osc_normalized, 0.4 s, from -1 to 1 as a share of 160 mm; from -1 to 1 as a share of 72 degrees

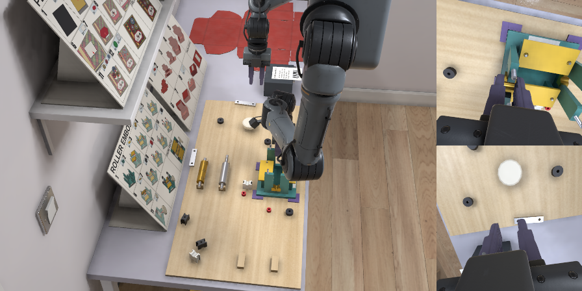R 245 -347 167, 0 14 -99, 100 0 0, 26. L 141 -61 106, 0 0 -100, 0 100 0, 16. Base. Camera 108 1310 1498, 12 -70 -71, -99 -14 -3

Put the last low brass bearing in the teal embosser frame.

[0.000, 0.000, 0.000, 0.000, 0.000, 0.000, 0.44, 0.003, 0.002, -0.257, 0.000, 0.000, 0.000, 1.00, 0.000, 0.000, 0.000]
